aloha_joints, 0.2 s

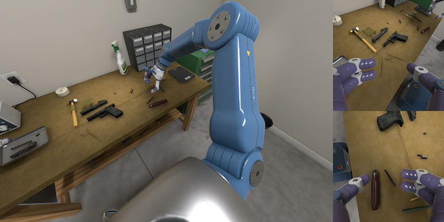R joints 141 28 83 13 -47 -21, 638 -302 166, 26 44 -86, 96 -17 21, 52, tips 0 -42 142, 12 28 131, -12 28 131. L joints 154 43 90 19 -51 4, 615 306 259, 40 -68 -61, -79 -59 14, 54, tips 0 42 142, 12 -29 131, -12 -29 131. Torso joints 724. Camera 138 -47 620, 48 -39 -79, -61 -79 1
[2.694, 0.743, 1.563, 0.334, -0.890, 0.075, 0.43, 0.000, 0.042, 0.142, 0.012, -0.029, 0.131, -0.012, -0.029, 0.131, 2.458, 0.482, 1.457, 0.229, -0.825, -0.375, 0.42, 0.000, -0.042, 0.142, 0.012, 0.028, 0.131, -0.012, 0.028, 0.131, 0.724]

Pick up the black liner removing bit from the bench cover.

[2.694, 0.743, 1.563, 0.336, -0.890, 0.073, 0.31, 0.000, 0.031, 0.130, 0.012, -0.023, 0.131, -0.012, -0.023, 0.131, 2.396, 0.422, 1.415, 0.195, -0.822, -0.477, 0.29, 0.000, -0.030, 0.130, 0.012, 0.023, 0.131, -0.012, 0.023, 0.131, 0.724]
